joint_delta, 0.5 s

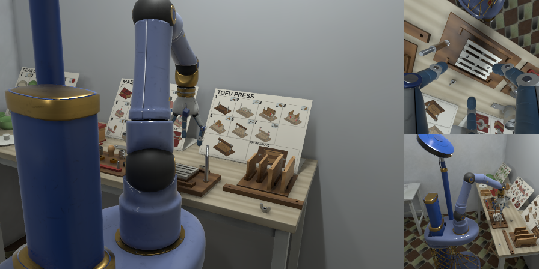R joints -42 15 -21 106 7 59 -78, 440 177 1006, 1 2 -100, -11 99 1, 87, tips 0 -55 147, 42 25 146, -44 25 147. Torso joints 512. Base. Camera -472 -459 1363, 81 50 -29, 54 -84 4

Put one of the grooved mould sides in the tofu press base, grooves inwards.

R639529466353514630335464t500519500i487492500m518490500 B500500500
